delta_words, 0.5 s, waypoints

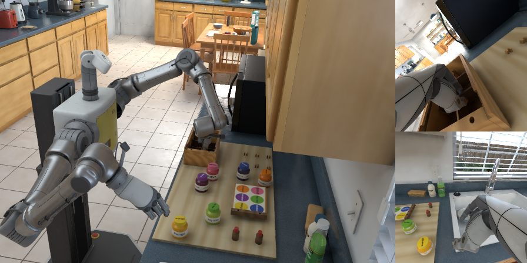R -79 683 854, 31 86 40, 79 0 -61, 31, tips 13 18 134, 17 83 135, 7 47 81, -11 43 72. L 83 847 1502, -3 99 15, -12 15 -98, 0, tips 17 -39 134, 18 -60 135, 7 -49 68, -11 -47 61. Base. Camera 907, 3 45 89, 100 -6 0

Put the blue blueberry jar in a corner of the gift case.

R right 0 close 1t500500500i500500500m500499500r500500500 L right 0 open 4t499503500i499494500m500502509r500503510 B500500500
